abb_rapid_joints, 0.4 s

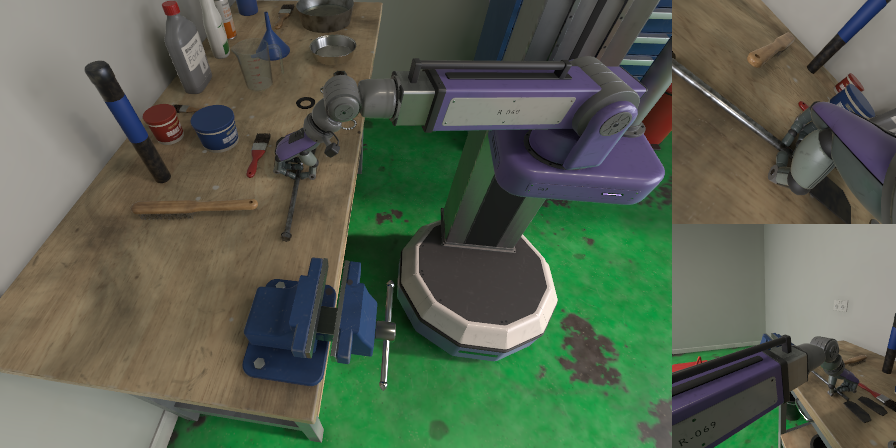R joints 75 96 44 -7 -60 12, 213 -611 874, 1 0 -100, 9 -100 0, 0, tips 17 31 103, 20 53 102, 7 36 86, -8 31 78, -18 32 70. Torso joints 519. Camera 772 -412 1455, -60 -12 -79, -15 99 -4
MoveAbsJ [74.7,96.2,43.6,-6.7,-59.9,11.7], vmax, fine, tool0;
g_MoveTo 0.0;
Set_thumb [17.4,30.7,102.7];
Set_index [19.7,53.4,102.0];
Set_middle [6.5,36.0,85.9];
Set_ring [-8.4,31.1,77.8];
Set_little [-18.1,31.9,70.0];
Set_torso [518.7];

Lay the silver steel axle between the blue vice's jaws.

MoveAbsJ [74.7,96.0,43.6,-6.8,-59.6,11.7], vmax, fine, tool0;
Set_thumb [20.1,54.6,90.5];
Set_index [24.3,34.1,85.5];
Set_middle [6.6,32.7,79.2];
Set_ring [-8.2,29.5,71.4];
Set_little [-15.7,29.9,63.2];
